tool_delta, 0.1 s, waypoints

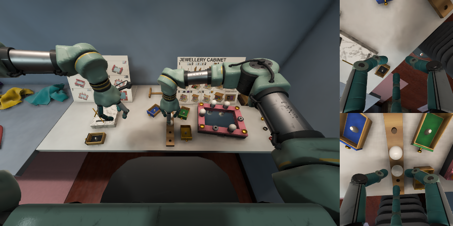R 0 493 378, 1 100 0, 82 -1 -57, 43, tips 0 -30 147, 26 15 147, -25 14 147. L -231 393 319, 0 100 0, 94 0 -35, 46, tips 0 31 146, 26 -15 146, -27 -15 146. Base. Head 0 50. Camera 1380, 0 77 64, 100 0 0

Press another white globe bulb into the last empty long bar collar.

R501501500501500500499t500501500i500500500m500500500 L500500500500500499501t500499500i501499500m500500500 B500500500 E499500
